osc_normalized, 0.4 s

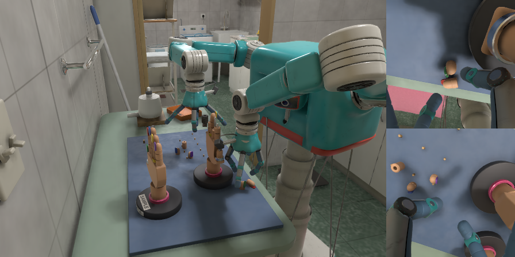R 416 -72 153, 0 0 -100, 50 87 0, 30, tips 0 -21 123, 96 0 108, 0 22 123, -96 0 109. L 353 128 78, 0 1 -100, 72 -69 0, 35, tips 0 24 123, 96 0 109, 0 -24 123, -92 0 113. Base. Camera 767 699 526, -37 -83 -41, -91 41 -1

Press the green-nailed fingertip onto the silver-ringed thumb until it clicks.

[0.023, -0.153, -0.277, -0.009, -0.001, 0.426, 0.54, 0.000, 0.000, 0.000, 0.000, 0.000, 0.000, 0.000, 0.000, 0.000, 0.000, 0.000, 0.000, -0.001, -0.002, -0.003, 0.000, 0.000, 0.000, 0.45, 0.000, 0.000, 0.000, 0.000, 0.000, 0.000, 0.000, 0.000, 0.000, 0.000, 0.000, 0.000, 0.000, 0.000, 0.000]
